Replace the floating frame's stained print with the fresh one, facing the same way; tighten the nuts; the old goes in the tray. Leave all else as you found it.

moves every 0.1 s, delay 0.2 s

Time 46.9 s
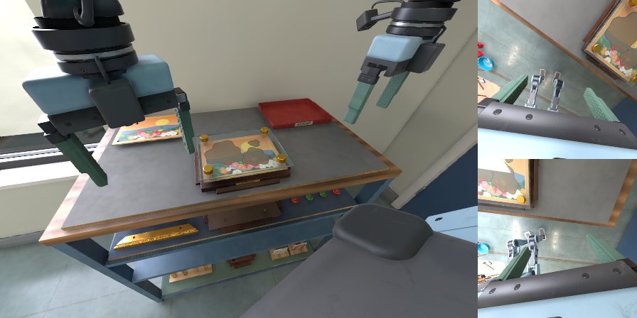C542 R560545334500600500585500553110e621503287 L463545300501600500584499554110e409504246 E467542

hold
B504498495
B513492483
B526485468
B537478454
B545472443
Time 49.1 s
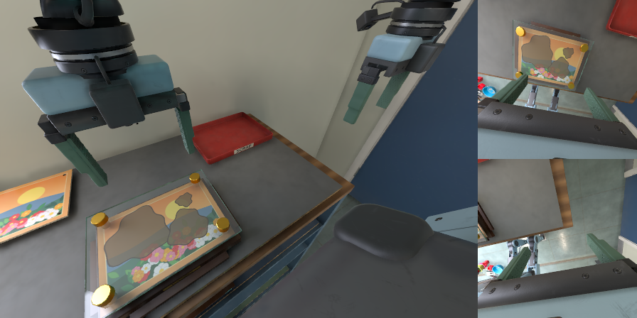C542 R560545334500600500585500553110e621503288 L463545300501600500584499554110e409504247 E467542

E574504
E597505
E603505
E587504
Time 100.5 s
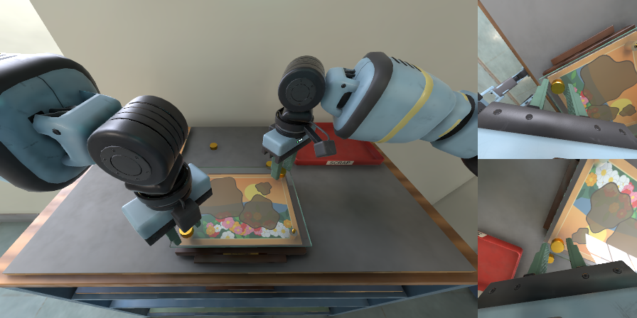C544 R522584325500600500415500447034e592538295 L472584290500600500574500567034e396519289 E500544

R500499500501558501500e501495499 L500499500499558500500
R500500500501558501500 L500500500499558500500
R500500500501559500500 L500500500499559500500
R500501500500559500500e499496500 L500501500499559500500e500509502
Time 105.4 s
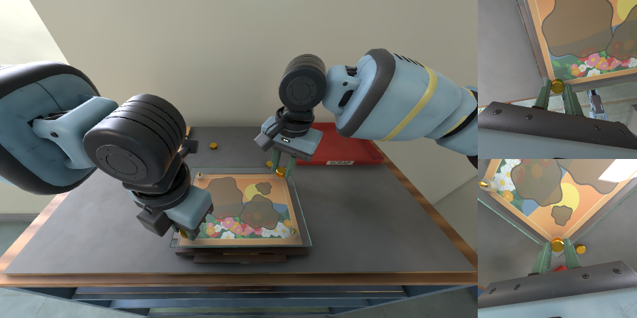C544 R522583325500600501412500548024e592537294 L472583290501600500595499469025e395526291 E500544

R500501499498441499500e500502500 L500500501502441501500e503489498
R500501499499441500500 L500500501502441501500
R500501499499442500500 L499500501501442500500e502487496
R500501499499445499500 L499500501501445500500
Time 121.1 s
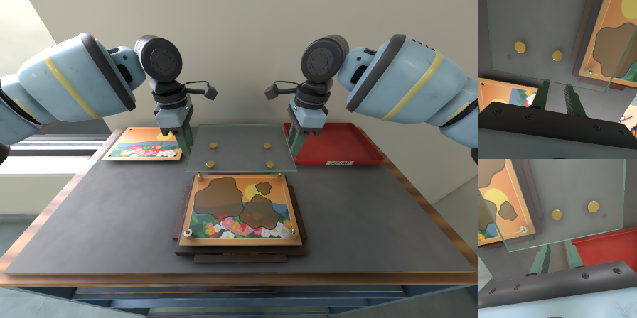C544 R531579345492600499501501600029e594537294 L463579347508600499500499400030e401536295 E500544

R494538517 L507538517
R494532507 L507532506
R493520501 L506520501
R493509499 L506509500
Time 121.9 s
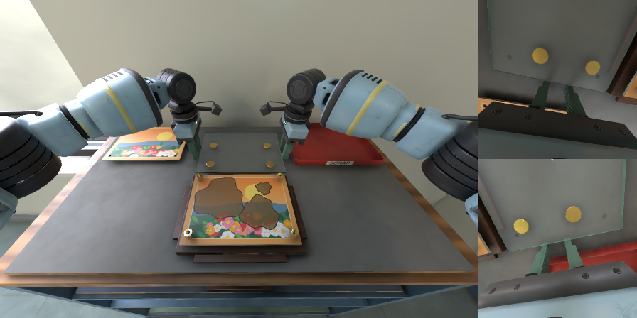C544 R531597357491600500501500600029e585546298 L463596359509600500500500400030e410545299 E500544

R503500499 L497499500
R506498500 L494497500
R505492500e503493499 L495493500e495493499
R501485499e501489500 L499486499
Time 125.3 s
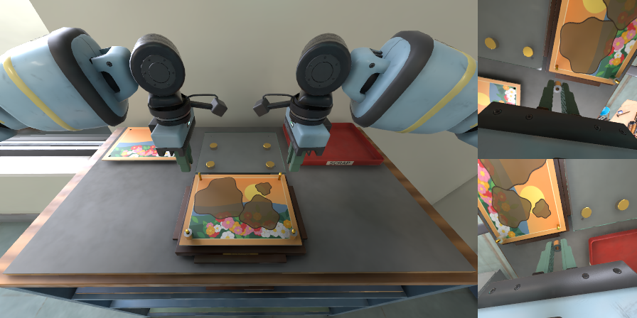C544 R530576323500600500500500600015e598534291 L464575325501600501500501400015e395532292 E500544

R521541494 L479541494
R512542498 L489542497
R505535499 L496535499
R501523499 L499523499
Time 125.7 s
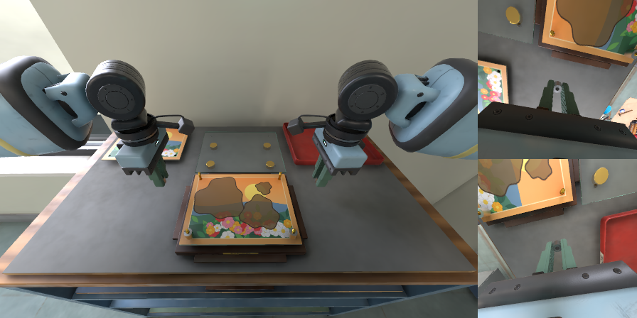C544 R544586318500600500500500600015e612540283 L450585320500600500500500400015e382539285 E500544

R500513500 L500513499
R500506500 L500505500
R500502500
hold
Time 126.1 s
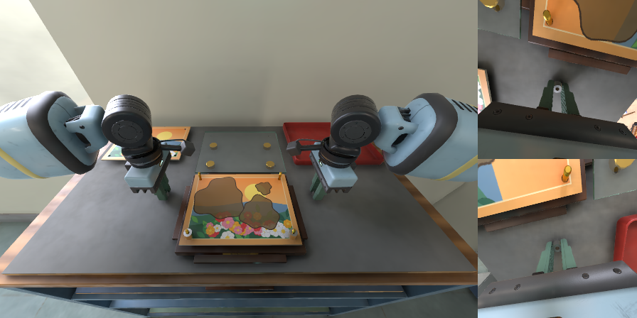C544 R545597318500600500500500600015e613546282 L448597320500600500500500400015e380544284 E500544

hold
R500500500 L500500500
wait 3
R500500500500500500515 L500500501500500500515
hold
L500500500
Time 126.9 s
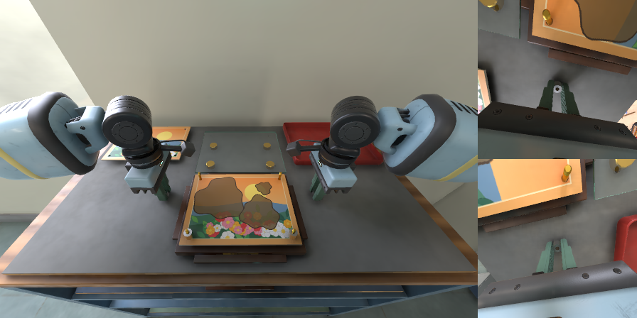C544 R545597318500600500500500600015e613546282 L448596320500600500500500400015e380544284 E500544

hold
R500498500 L500498500
R500491500 L500491500
R499481499 L501481499
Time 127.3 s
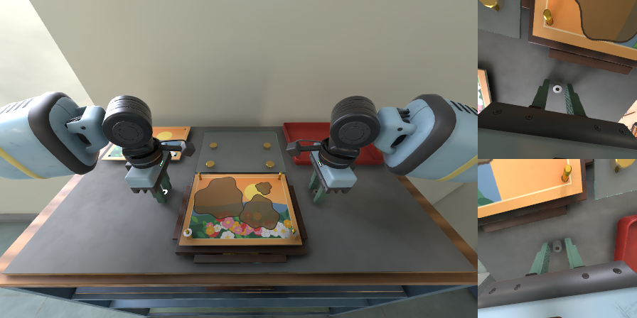C544 R545597318500600500500500600030e613546282 L448597320500600500500500400030e380544284 E500544

R497469497 L503469497
R493463492 L507463492
R486466483 L514467483
R480475475e491483505 L520475474e509484506
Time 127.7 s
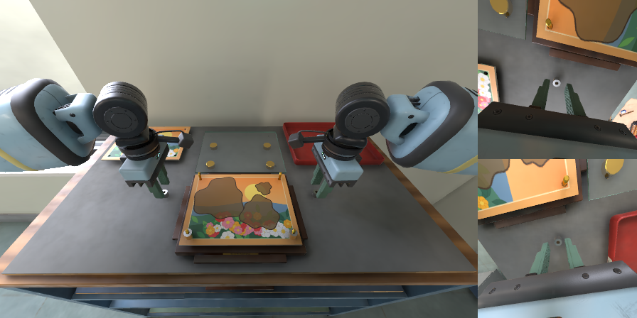C544 R545589317500600500500500600030e613543282 L449588319500600501500501400030e381541284 E500544

R476487469 L524487469e511487507
R473496465 L527496466e514493510
R471500465 L528501464e518494510
R472503466 L527503465
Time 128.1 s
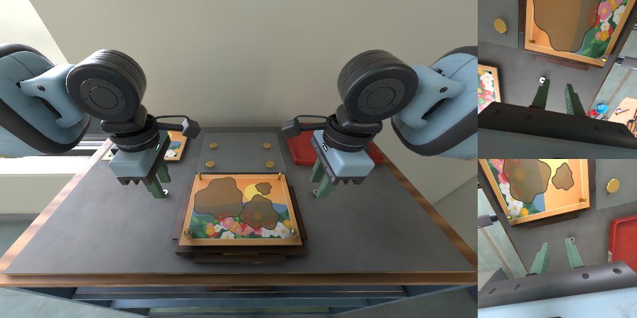C544 R537578307500600500500500600030e609536284 L457578309500600501500501400030e385535286 E500544

R475509468 L525509468
R480516474 L521516474
R489522487 L511522486
R497522497 L503521497
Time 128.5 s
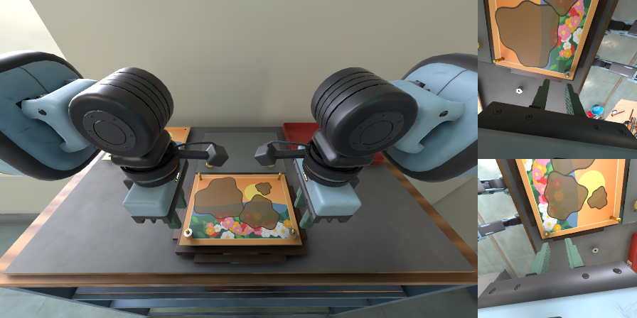C544 R525580292500600500500500600030e601535290 L469579294500600500500500400030e393533291 E500544

R500516500 L500516501
R500509500 L500510500
R500504500
hold
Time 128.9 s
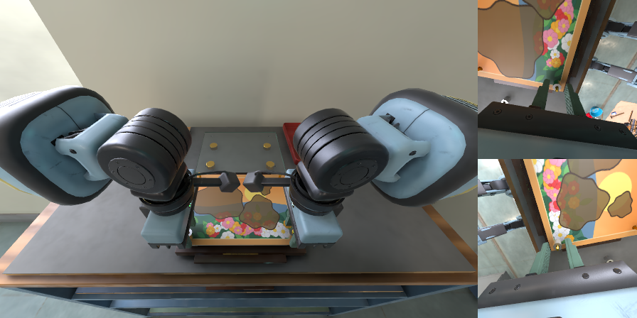C544 R522588288500600500500500600030e599540291 L472588290500600500500500400030e395538293 E500544

hold
R500500500500500500482 L500500500500500500482
hold
hold
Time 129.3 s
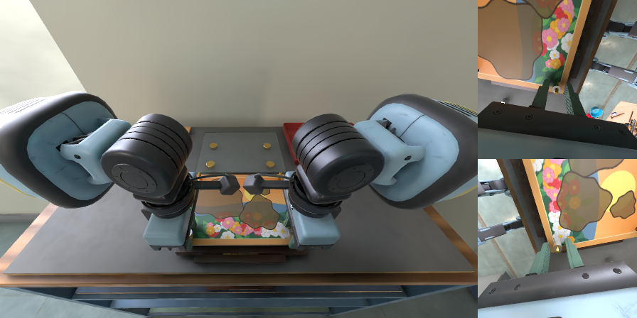C544 R522590288500600500500500600030e599540291 L472589290500600500500500400030e395538293 E500544

hold
hold
R500495500500500500495 L500495500500500500495
R500489500 L500489500
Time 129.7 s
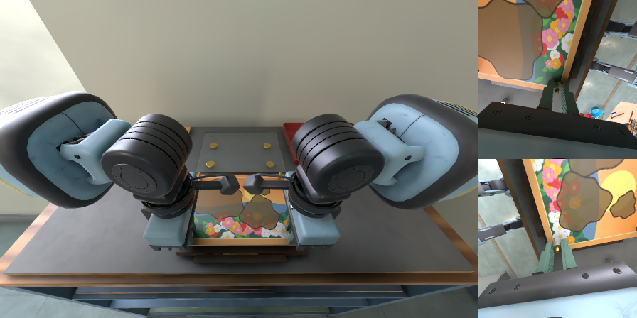C544 R522590288500600500500500600015e599540291 L472589290500600500500500400015e395538293 E500544

R500478500 L500479500
R501469500e501480498 L499470501
R514471504 L485471505
R532479510 L468479510
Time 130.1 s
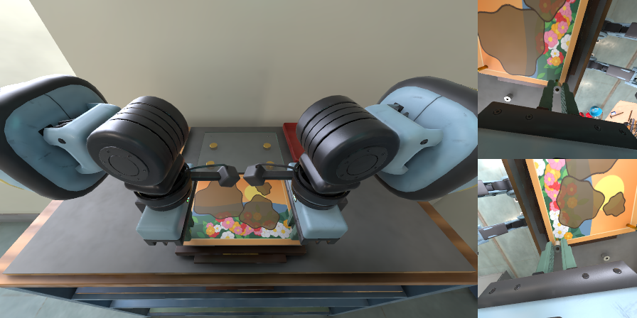C544 R522583288500600500500500600015e599538291 L472582290500600500500500400015e395536293 E500544

R541494513 L459494513e464500476
R543509513 L457508513
R535527510 L465525510
R523540507 L476539507
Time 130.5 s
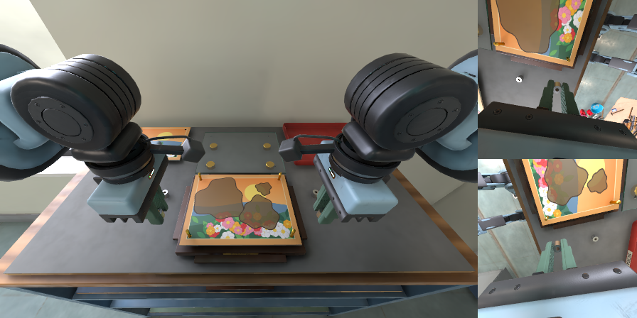C544 R536577293500600500500500600015e609534284 L458576295501600500500500400015e385533286 E500544

R513542504 L487542504
R506537502e507515494 L495537501
R502526500 L499526500
R500514500 L499515500
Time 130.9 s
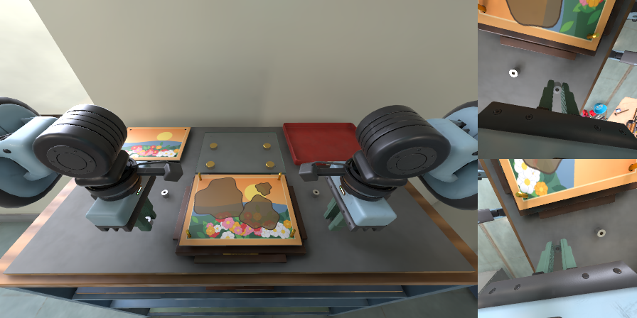C544 R545593295500600500500500600015e619544276 L449592297500600500500500400015e375542278 E500544

R500506500 L500506500
hold
hold
R500500501 L500500501
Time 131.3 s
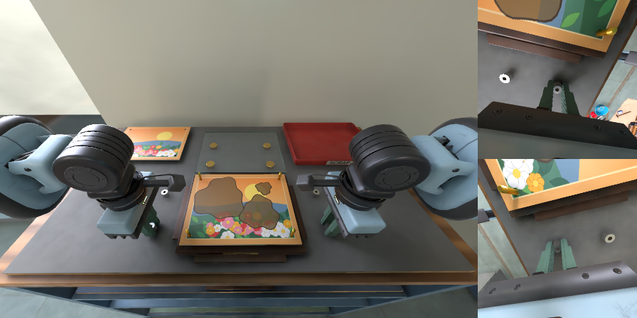C544 R545597295500600500500500600015e620546276 L448597298500600501500501400015e374546278 E500544

hold
hold
hold
R500500500500500500515 L500500500500500500515
hold
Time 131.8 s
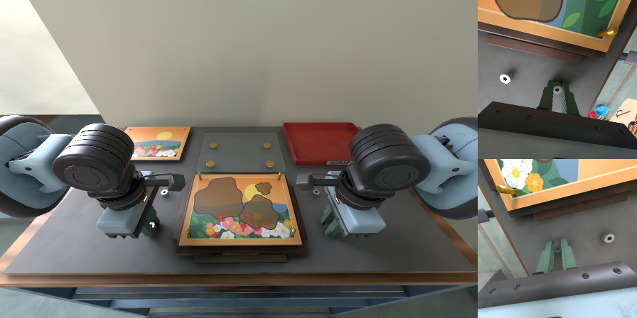C544 R545597296500600500500500600015e620546276 L448597298500600500500500400015e374546278 E500544

hold
hold
R500499500 L500499500
R500493499 L500493499
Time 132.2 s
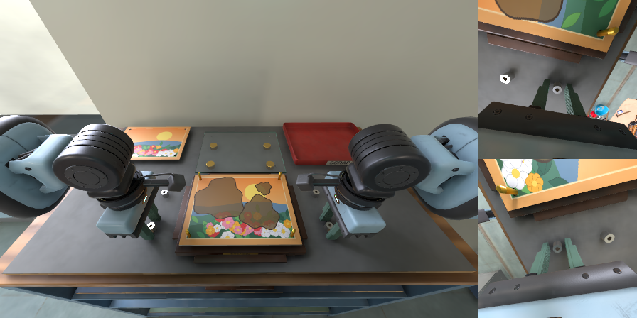C544 R545597296500600500500500600030e620546276 L448597298500600500500500400030e374546278 E500544

R498483500500503500500 L500484500500497500500
R493468501502514500500 L498475501502485500500
R485459502504525501500 L494469502504474499500
R470466503504530502500e476476520 L485469503504469498500
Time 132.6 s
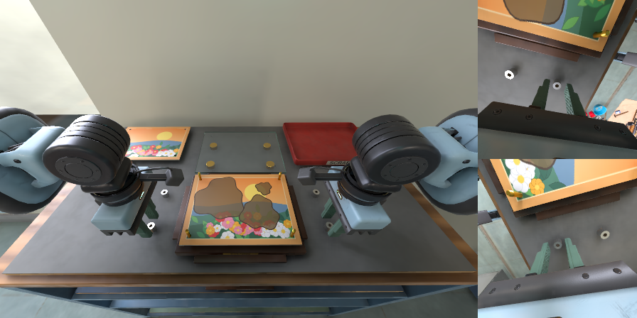C544 R545592295500600500505500600030e619545276 L448592298500600501505501400030e374544278 E500544

R457478505504532502500 L477474504504468498500
R449490507504532502500 L469484506504467498500e478492474
R446498507504532503500 L465492507504467497500e476497468
R446500506504532504500 L463497506504467496500e477503466
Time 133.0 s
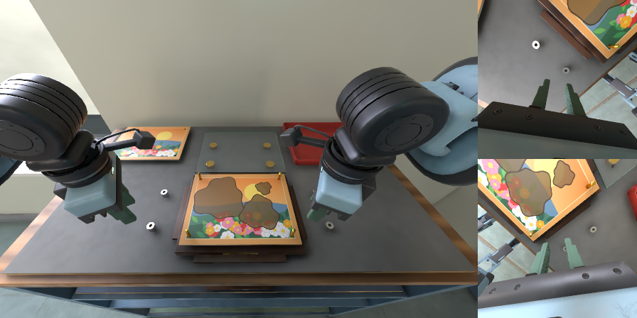C544 R530579297499600507548494587030e609535284 L441579299501600507550506413030e369538273 E500544

R446500506504532505500 L463500506504468496500e479505466
R446500507504532505500 L463501507504468496500
R446500507505532505500 L463500507503468495500
R447500507505531506500 L464500506503469495500
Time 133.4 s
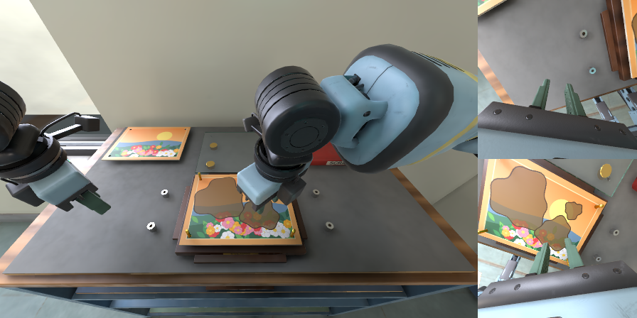C544 R506579300498599512584495554030e587531296 L424579302502599513586505449030e359539258 E500544

R450500506504529507500 L468500505503473495500
R461500505503524506500e463494501 L477500504503480496500
R473500503502516504500 L485500503502486497500
R487499502501508502500 L493499502501493499500
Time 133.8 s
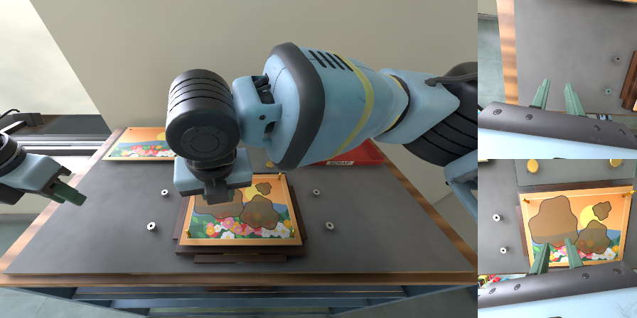C544 R484579303498598518599500512030e564529300 L409579305503598518600499491030e353541244 E500544

hold
hold
hold
hold
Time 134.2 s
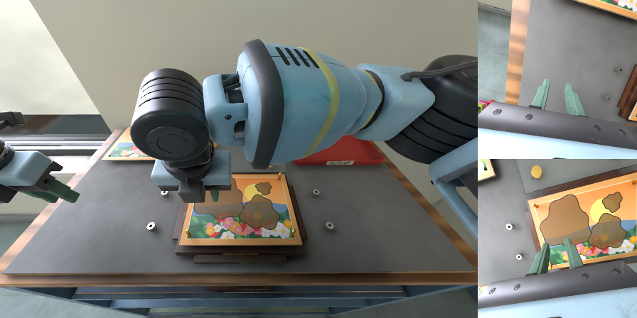C544 R479579304498598520600502500030e556527300 L406578305503598520600497500030e352542241 E500544

B500497500
B500492500
L501500500 B500487500
B500482500
B500477500
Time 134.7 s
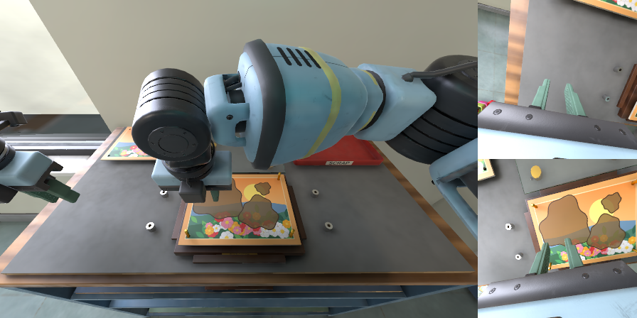C544 R479579304498598520600502501030e557527300 L406578305503598520600497499030e353542241 E500544

B500474500
B500471500
B500468500
B499465501
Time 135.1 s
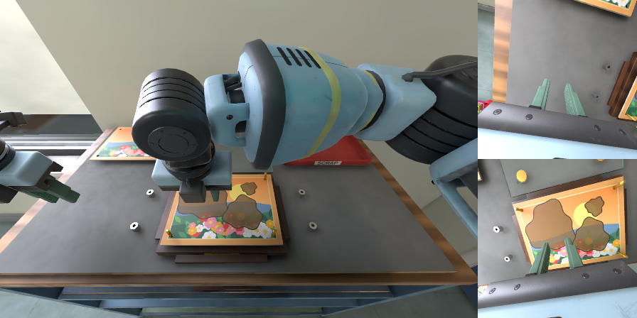C544 R479579304497598520600502501030e557527300 L406578305503598520600497499030e352542241 E500544

B499464501
B500464500
B500464500
B500466500
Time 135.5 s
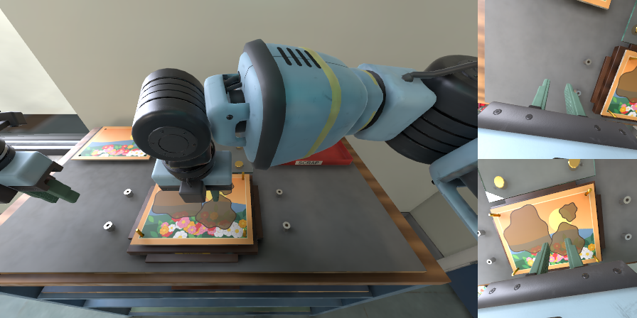C544 R479579304497598520600503501030e557527300 L406578305503598520600497499030e352542241 E500544

B500468500
B500470500
B500472500
B500476500
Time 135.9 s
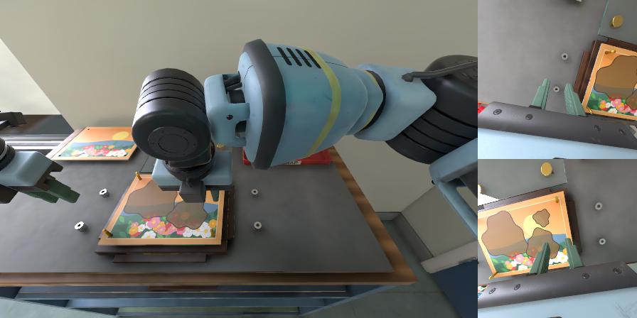C544 R479579304497598520600503501030e556527300 L406578305503598520600497499030e352542241 E500544

B500481500
B500486500
B500491500
B500495500
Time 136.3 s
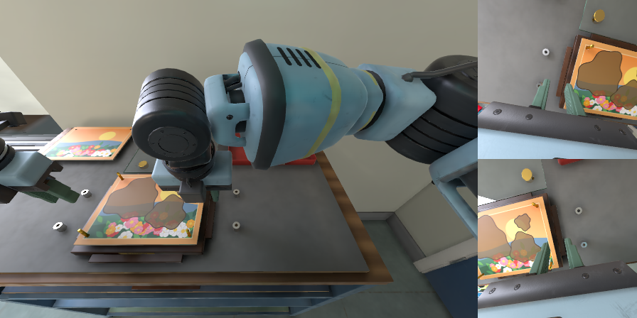C544 R478579304497598520600503501030e556527300 L406578305503598520600497499030e352542241 E500544

hold
hold
R500507499500501500490 L499507501500500500490
R500515498 L500515502
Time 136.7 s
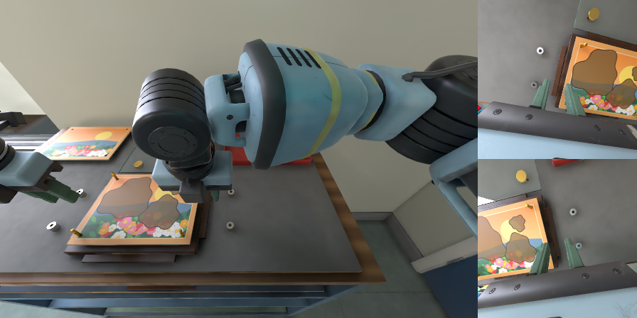C544 R479579304497598520600503501030e556527300 L406578305503598520600497499030e352542241 E500544

R500523499 L501523501
R500528500 L500527500500500499500
R500523500 L500523499
R500514499 L500515499
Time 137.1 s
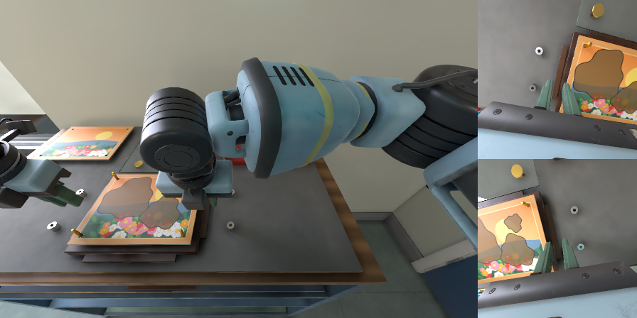C544 R479585303497598520600503500020e556531301 L406584306503598520600497499020e352543240 E500544

R501507499
L500502500
R500500501
L500500500
